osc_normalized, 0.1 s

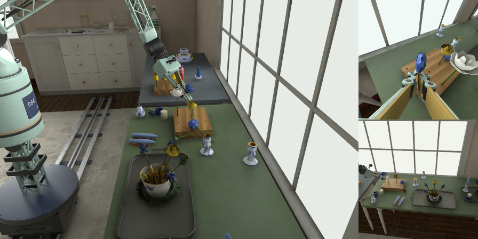R 950 7 109, 50 -50 -71, -70 -71 0, 1. Base. Camera 849 -1296 689, 4 88 -48, 100 -6 -3

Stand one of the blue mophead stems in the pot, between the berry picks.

[-0.002, -0.003, 0.045, 0.000, 0.000, 0.000, 1.00, 0.000, 0.000, 0.000]
